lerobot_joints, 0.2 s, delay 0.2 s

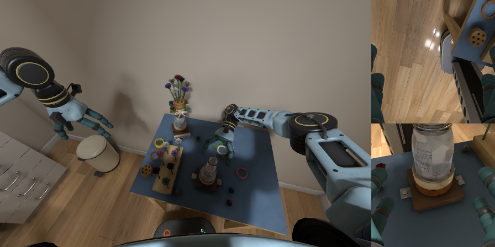R joints 72 30 -112 54 -33 99 136, 379 -154 95, -77 49 -41, 54 84 0, 92, tips 19 -54 131, 19 54 131, -19 54 131, -19 -54 131. L joints 97 72 -87 116 96 -98 134, 419 299 280, 0 0 -100, 0 -100 0, 112, tips 19 66 131, 19 -66 131, -19 -66 131, -19 66 131. Torso joints 753. Base. Camera 130 -5 648, 63 -5 -78, -7 -100 0
{"right_j1.pos": 72.1, "right_j2.pos": 29.6, "right_j3.pos": -112.0, "right_j4.pos": 54.1, "right_j5.pos": -32.5, "right_j6.pos": 99.3, "right_j7.pos": 135.9, "right_grip.pos": 83, "right_thumb_x.pos": 18.8, "right_thumb_y.pos": -54.3, "right_thumb_z.pos": 131.1, "right_index_x.pos": 18.6, "right_index_y.pos": 54.3, "right_index_z.pos": 131.2, "right_middle_x.pos": -18.6, "right_middle_y.pos": 54.2, "right_middle_z.pos": 130.9, "right_ring_x.pos": -18.6, "right_ring_y.pos": -54.1, "right_ring_z.pos": 131.0, "left_j1.pos": 97.1, "left_j2.pos": 72.1, "left_j3.pos": -87.0, "left_j4.pos": 115.6, "left_j5.pos": 96.3, "left_j6.pos": -97.8, "left_j7.pos": 134.1, "left_grip.pos": 100, "left_thumb_x.pos": 18.6, "left_thumb_y.pos": 66.1, "left_thumb_z.pos": 131.0, "left_index_x.pos": 18.6, "left_index_y.pos": -66.1, "left_index_z.pos": 131.0, "left_middle_x.pos": -18.6, "left_middle_y.pos": -66.1, "left_middle_z.pos": 131.0, "left_ring_x.pos": -18.6, "left_ring_y.pos": 66.1, "left_ring_z.pos": 131.0, "t1.pos": 753.2, "forward.pos": 0.0, "left.pos": 0.0, "turn_left.pos": 0.0}

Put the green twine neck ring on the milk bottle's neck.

{"right_j1.pos": 80.6, "right_j2.pos": 40.0, "right_j3.pos": -114.2, "right_j4.pos": 67.2, "right_j5.pos": -40.7, "right_j6.pos": 94.1, "right_j7.pos": 137.2, "right_grip.pos": 57, "right_thumb_x.pos": 18.8, "right_thumb_y.pos": -37.0, "right_thumb_z.pos": 131.2, "right_index_x.pos": 18.6, "right_index_y.pos": 38.9, "right_index_z.pos": 131.4, "right_middle_x.pos": -18.6, "right_middle_y.pos": 37.4, "right_middle_z.pos": 131.1, "right_ring_x.pos": -18.6, "right_ring_y.pos": -37.3, "right_ring_z.pos": 131.2, "left_j1.pos": 97.1, "left_j2.pos": 72.1, "left_j3.pos": -87.0, "left_j4.pos": 115.7, "left_j5.pos": 96.3, "left_j6.pos": -97.9, "left_j7.pos": 134.2, "left_grip.pos": 100, "left_thumb_x.pos": 18.6, "left_thumb_y.pos": 66.1, "left_thumb_z.pos": 131.0, "left_index_x.pos": 18.6, "left_index_y.pos": -66.1, "left_index_z.pos": 131.0, "left_middle_x.pos": -18.6, "left_middle_y.pos": -66.1, "left_middle_z.pos": 131.0, "left_ring_x.pos": -18.6, "left_ring_y.pos": 66.1, "left_ring_z.pos": 131.0, "t1.pos": 753.3, "forward.pos": -0.1, "left.pos": 0.0, "turn_left.pos": 0.0}
